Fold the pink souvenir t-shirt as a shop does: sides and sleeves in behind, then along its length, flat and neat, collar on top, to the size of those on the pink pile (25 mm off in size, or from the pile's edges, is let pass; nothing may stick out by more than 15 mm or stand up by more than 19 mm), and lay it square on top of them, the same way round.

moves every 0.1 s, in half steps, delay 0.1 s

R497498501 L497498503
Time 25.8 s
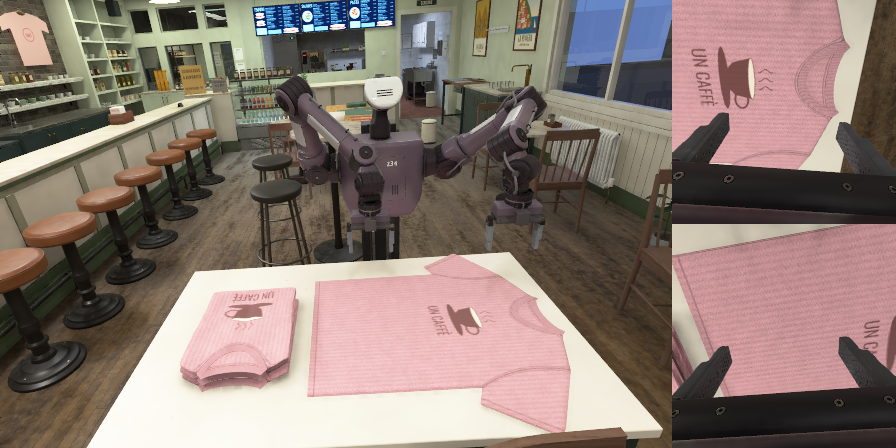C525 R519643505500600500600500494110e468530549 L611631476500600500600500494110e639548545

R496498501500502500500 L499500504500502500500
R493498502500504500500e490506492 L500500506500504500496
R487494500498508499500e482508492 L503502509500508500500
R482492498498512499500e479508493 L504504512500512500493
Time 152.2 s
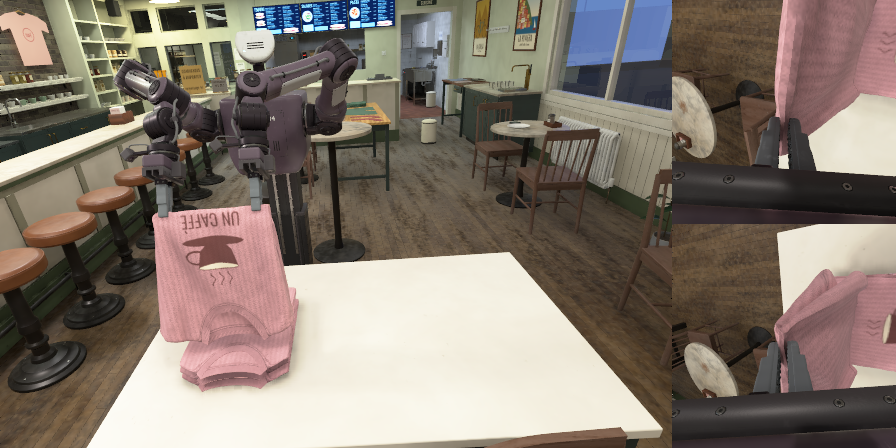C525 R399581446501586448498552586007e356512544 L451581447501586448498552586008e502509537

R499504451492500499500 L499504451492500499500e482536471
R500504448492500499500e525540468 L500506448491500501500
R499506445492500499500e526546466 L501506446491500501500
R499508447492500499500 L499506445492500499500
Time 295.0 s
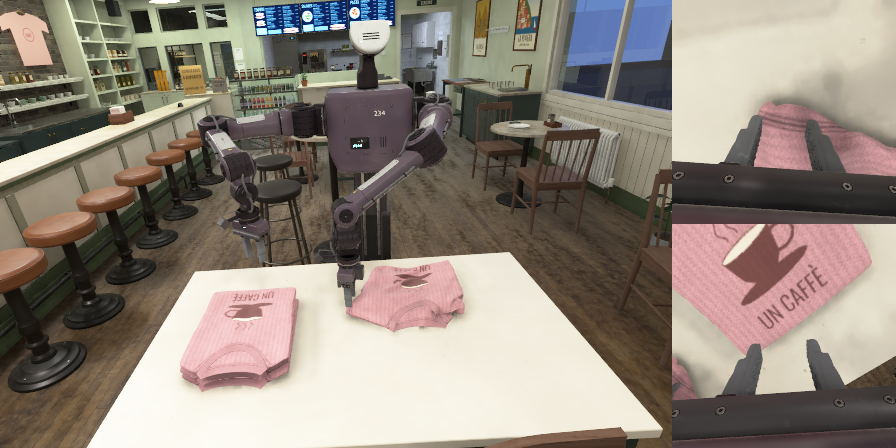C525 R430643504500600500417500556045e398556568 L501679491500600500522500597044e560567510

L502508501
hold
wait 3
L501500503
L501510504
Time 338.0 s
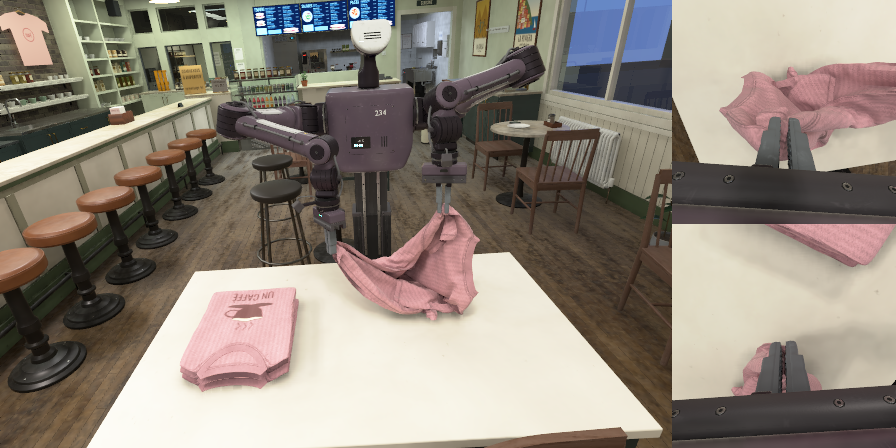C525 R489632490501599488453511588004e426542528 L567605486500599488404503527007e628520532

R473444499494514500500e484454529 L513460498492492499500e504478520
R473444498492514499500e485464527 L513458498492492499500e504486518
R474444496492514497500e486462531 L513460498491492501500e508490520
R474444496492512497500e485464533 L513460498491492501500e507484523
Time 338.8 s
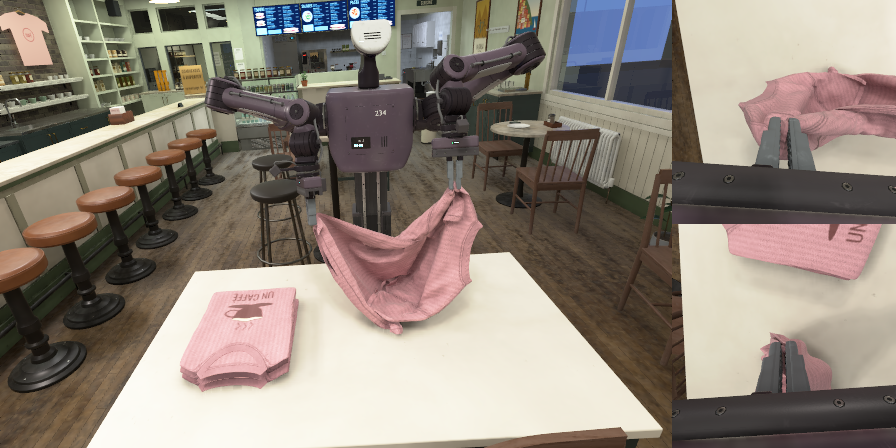C525 R477608487501597476471523593004e417526543 L573588484500597475401504515007e633513544

R477442494491510497500e487482534 L516460497491496501500
R477444494490510499500e486488529 L518462497491494501500
R475442492490510499500e492480531 L518460497489494501500
R477442492491510497500e493478534 L516460495489494501500
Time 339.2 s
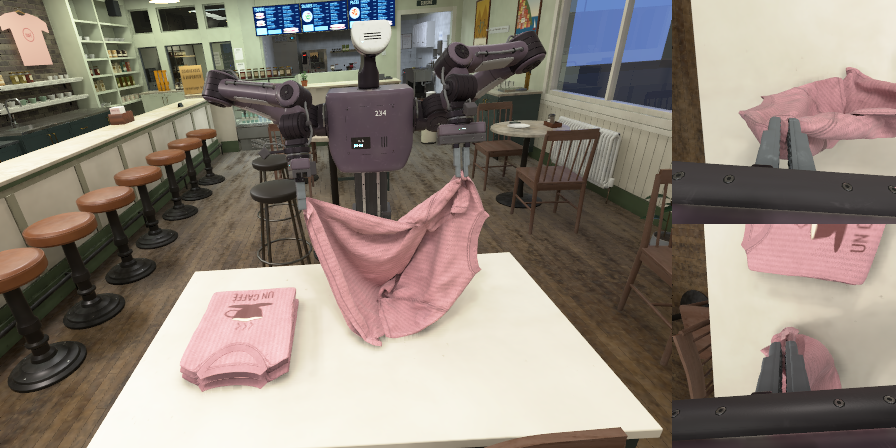C525 R472595485501595469479531593004e413522551 L577580483500595468401503511007e636512549

R477442492491510497500e492484529 L518462497491494501500
R478442491491510497500 L518460497491496501500
R478442491489510496500 L516460495491496501500
R478442491489510496500 L516462495489494501500
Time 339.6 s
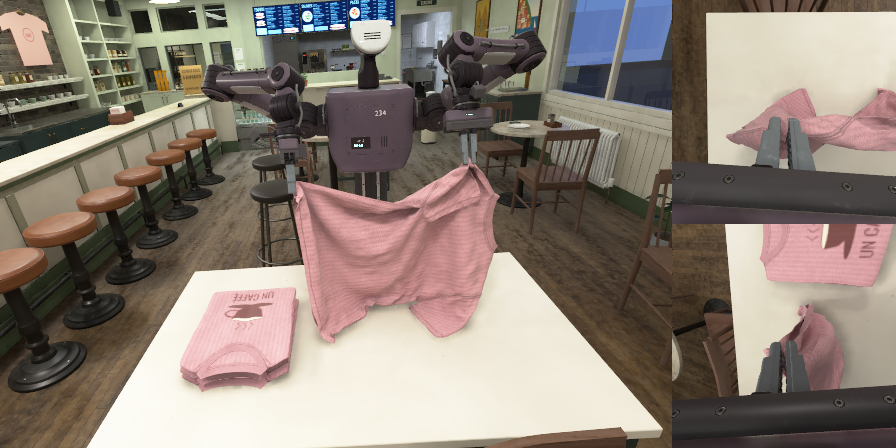C525 R467583483501592462487538591004e411519558 L581571481500592461400503508007e638512554

R480440491491510497500e500482525 L516460497489494501500
R482440492491508497500e506474527 L515458499491494501500
R481440494491506497500 L513458498491496503500
R481440494492506497500 L514460496491496501500
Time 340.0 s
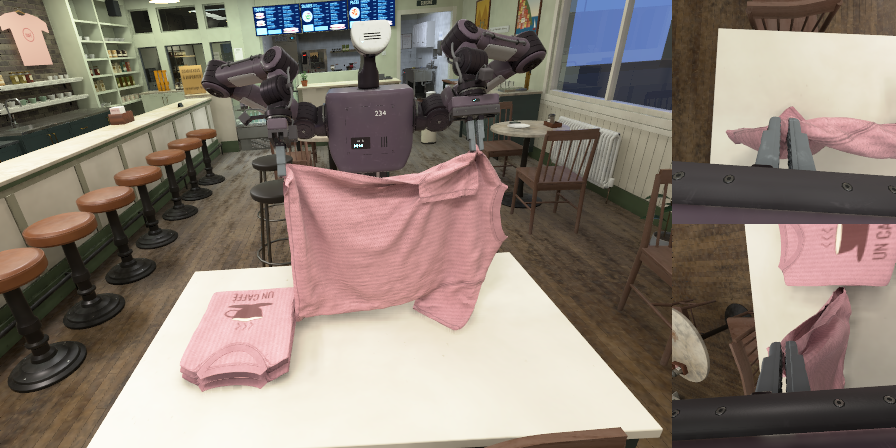C525 R462570480501589455494545589004e411516564 L584562480500589455400502503007e640512557

R482440492494504500500 L514460496494496500500e498490512
R482442492494502500500 L512460496494498500500e495486515
R484442492494502500500 L511460497494498500500e497486516
R485440495494502500500 L511460497494498500500e496486513
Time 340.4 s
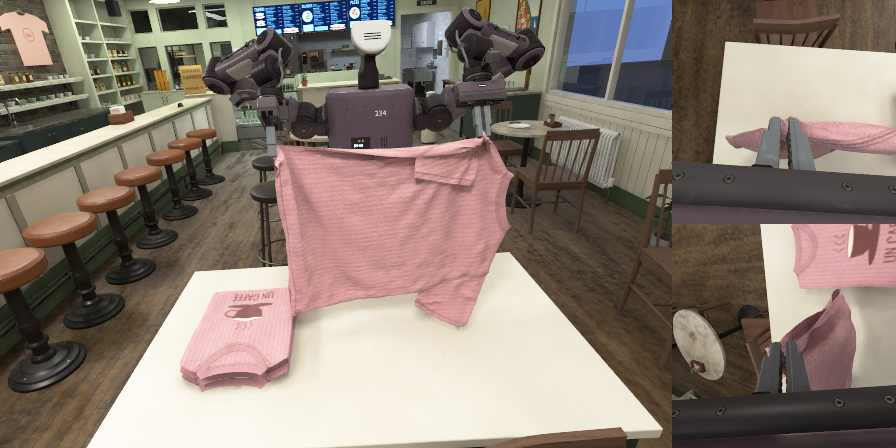C525 R458557478501587450496550587004e411514567 L587554479501587450400501501007e640511560

R487442496494502498500 L511462497494498500500e494486513
R487448494494502498500 L509464497494498500500e494490511
R487452494494502500500 L507466498496498501500e495490509
R489456494 L507470498496500501500e496490507
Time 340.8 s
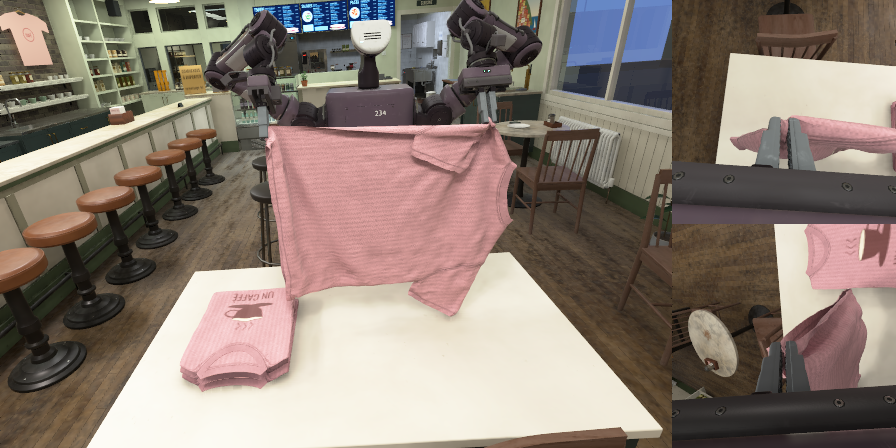C525 R455545476501585447498553585004e413511569 L589546478501584446400501500007e639509564

R491460495496500499500 L507472498496500501500e496492507
R492464497496502499500 L506476500496498501500e494492504
R492468499496502501500e511486506 L506478500e492492504
R494472498e511486506 L506480500
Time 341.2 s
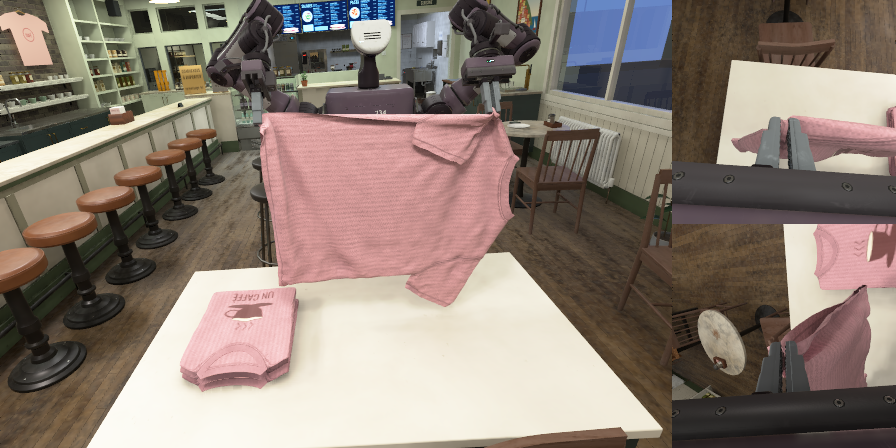C525 R453537475500583445499555583004e415508569 L590540477500583444400500499007e638507566

R494478498498500499500e508490503 L504486501498500499500
R496482499498500499500 L503488499
R497486501 L503490499498500499500
R499490502498500499500
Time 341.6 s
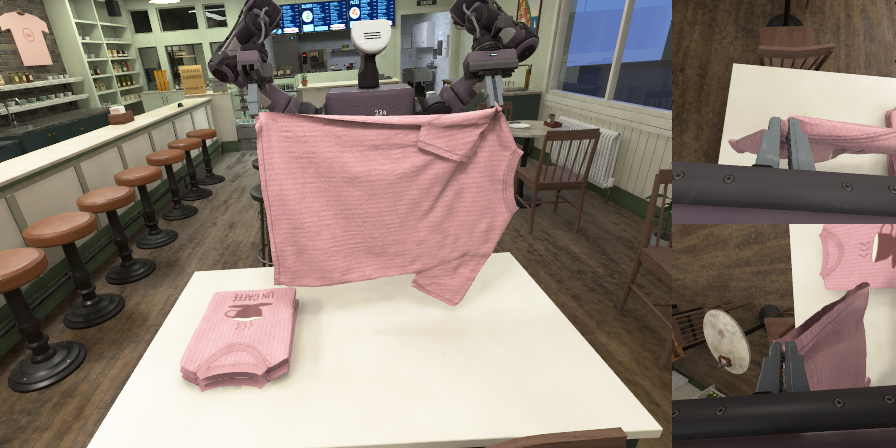C525 R452533474501582443499557582003e416506571 L591537476500582443400500499007e638506566

R499494502 L499496502
hold
hold
hold
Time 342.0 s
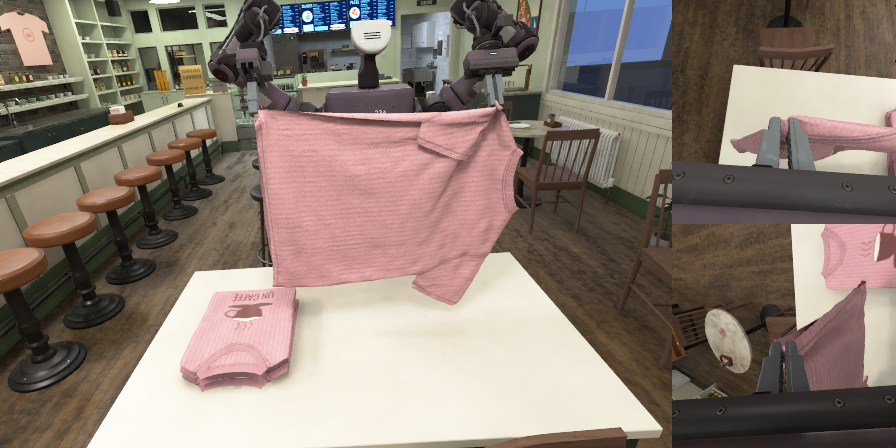C525 R452532474501582443499557582003e416506571 L591537476501582443400500499007e637506566

hold
hold
R501500504
hold
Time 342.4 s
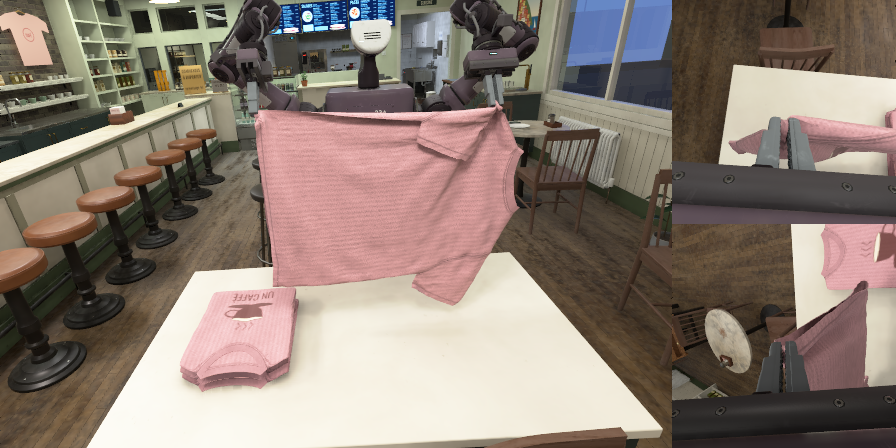C525 R452532474501582443499557582003e416506571 L591537476501582443400500499007e637506566

R501498504
hold
hold
hold
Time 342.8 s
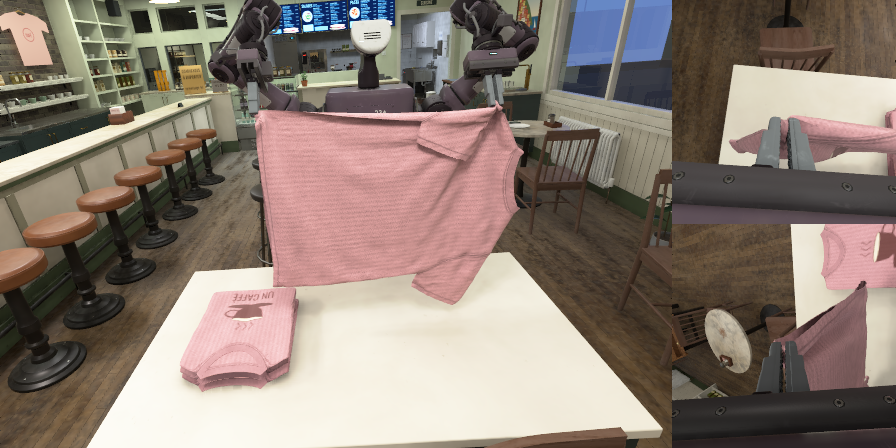C525 R452532474501582443499557582003e416506571 L591537476501582443400500499007e637506566

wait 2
B500501500
B500508500
B500521500
B500534499
B500544500
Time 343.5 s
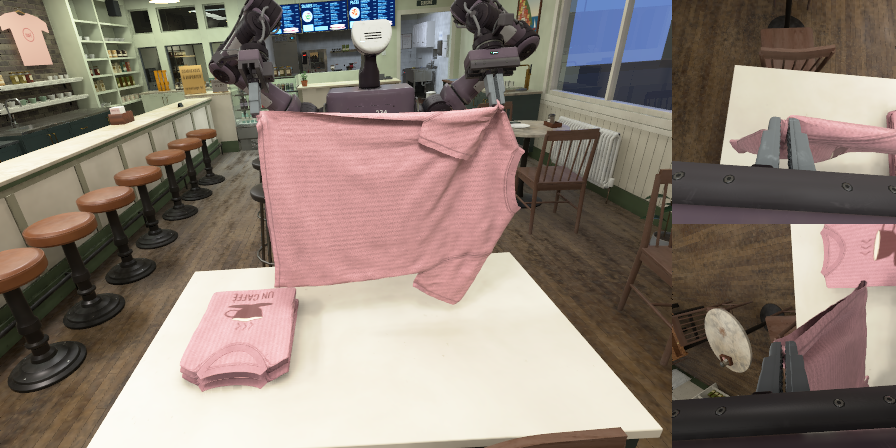C525 R454533474501582443500557582003e420506571 L593536475501582442400501499007e641506566

B500547500
B500544500
B500535500
B500521500
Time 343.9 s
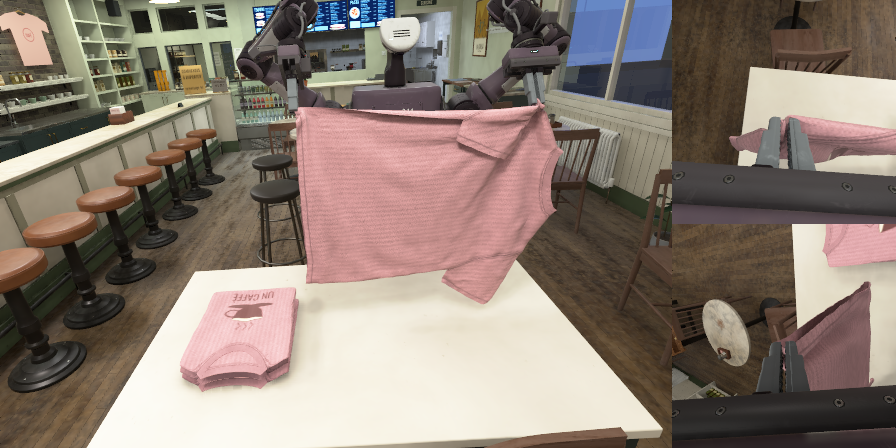C525 R478532473500582443499557582003e440505569 L617537474500582443400499499007e661506565

L477494505499500497500
hold
hold
L503498503
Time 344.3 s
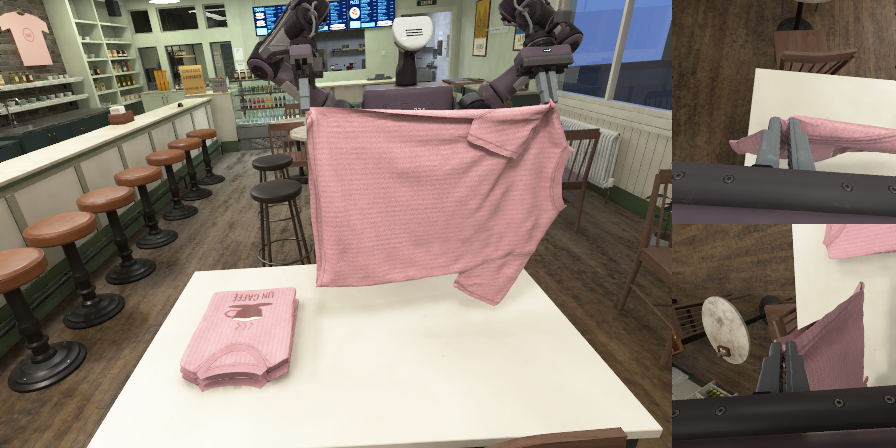C525 R481532473501582443499557582003e444506570 L619537474500582442400500500007e666505564

hold
hold
hold
hold
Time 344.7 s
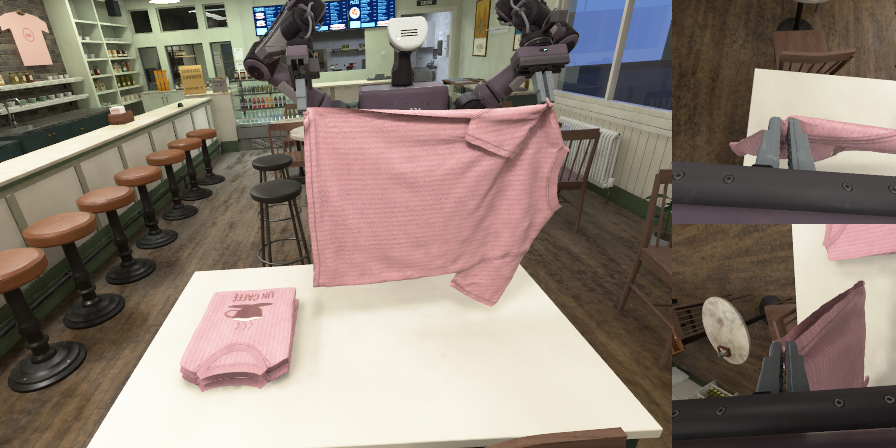C525 R481532473501582443499557582003e445506569 L620537474500582442400500499007e666506565

hold
hold
hold
hold
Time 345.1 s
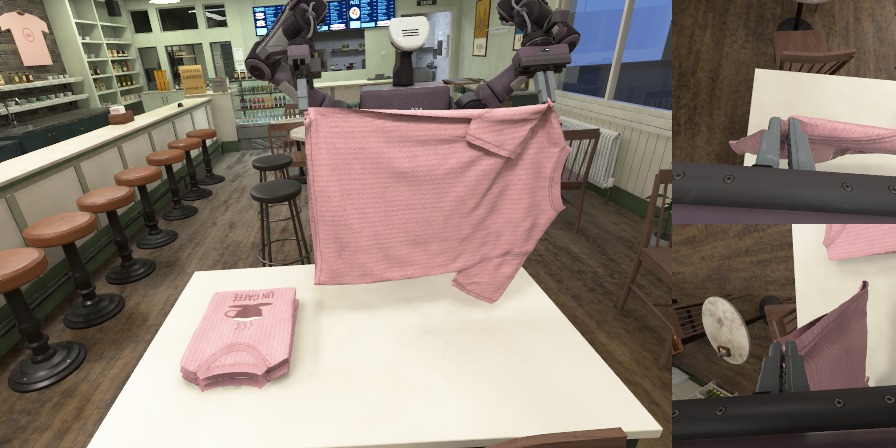C525 R481532473501582443499557582003e445506569 L619537474500582442400500499007e666506565

hold
R503498503
hold
hold
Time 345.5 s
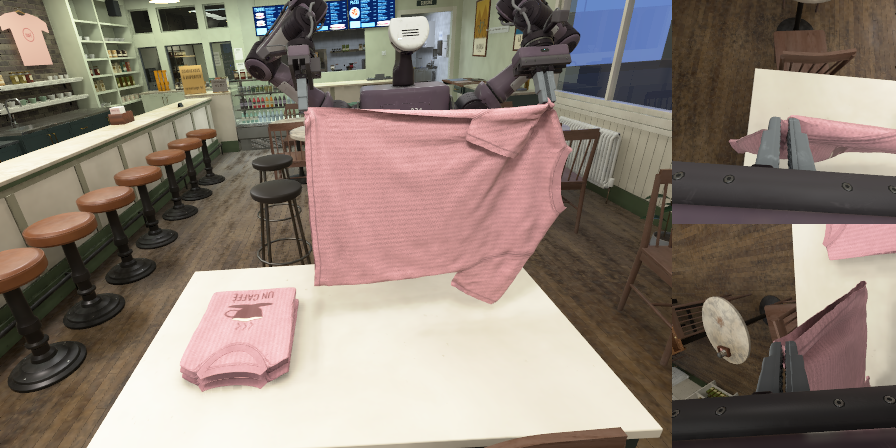C525 R481532473501582443499557582003e445506569 L620537474500582442400500499007e666506565

hold
hold
hold
hold
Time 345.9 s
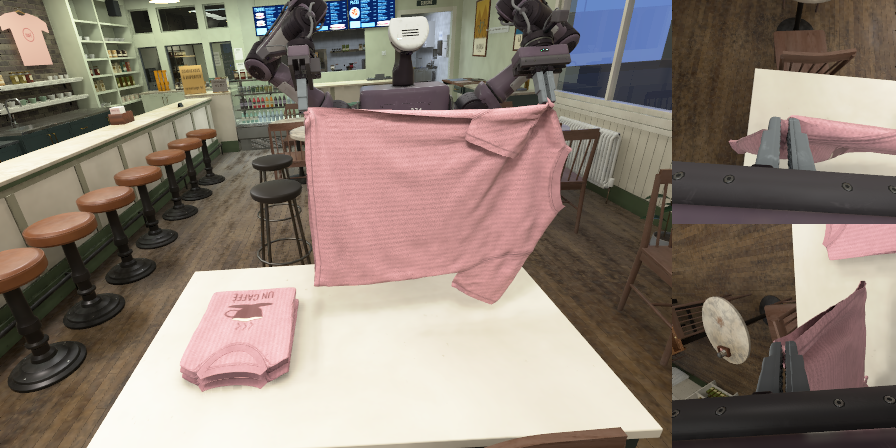C525 R481532473501582443499557582003e445506569 L619537474500582442400500499007e666506565

hold
hold
hold
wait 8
R500498494 L502498494
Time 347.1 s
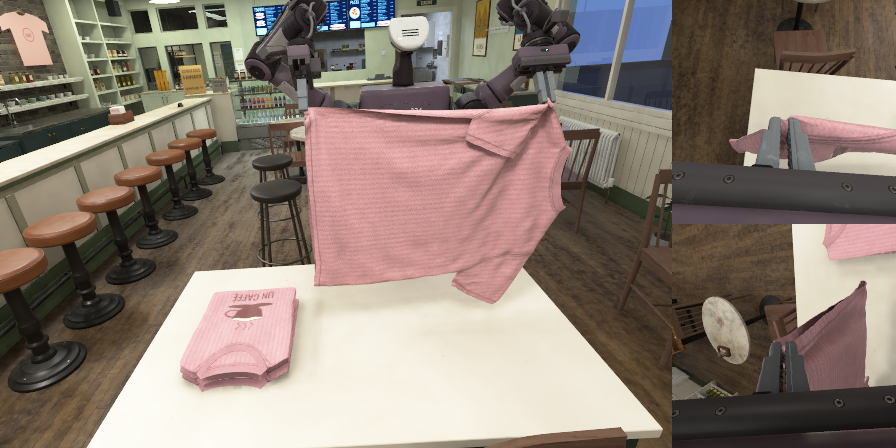C525 R481532473501582443499557582003e445506569 L619537474500582442400500499007e666506565

R501498484497500501500 L501498484498500499500
R501500471496502501500 L502500469496500499500
R499500460494502500500 L501500458496500501500
R499500451492500499500 L500500449494500500500
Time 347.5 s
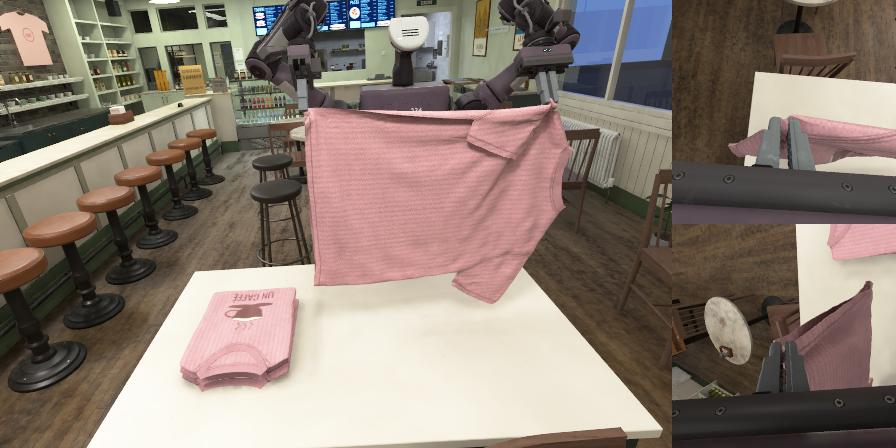C525 R481532469500581442499558581003e446505567 L620537470501581441400501500007e665505563

R500498448492500499500 L501500446492500499500
R500498448492500499500 L501500446492500499500
R500500449494500500500 L500500448494500500500
R499500458494500500500e518494477 L500502456494500500500e488506467
